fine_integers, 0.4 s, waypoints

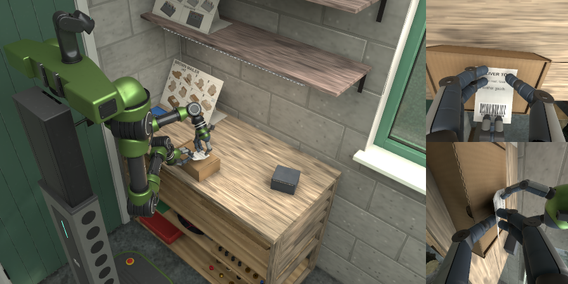R 498 -54 967, 87 -8 -48, 48 -4 88, 0, tips 0 -8 146, 12 8 147, -12 8 146. L 589 -63 952, 1 0 -100, -9 -100 0, 29, tips 0 23 145, 12 -23 146, -12 -23 147. Camera -544 -1165 2274, 58 53 -62, 67 -74 0
49848,-5437,96657,16220,14917,8786,0,0,-789,14569,1152,761,14699,-1151,825,14590,58931,-6330,95208,31379,-1454,82,2903,0,2298,14514,1151,-2327,14633,-1152,-2304,14665

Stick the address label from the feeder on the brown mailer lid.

50097,-5461,97002,16225,14913,8782,2032,0,-2138,14492,1151,1740,14691,-1151,1672,14685,58808,-6252,94437,31400,-1433,-16,3167,0,2609,14615,1152,-2328,14690,-1151,-2247,14697
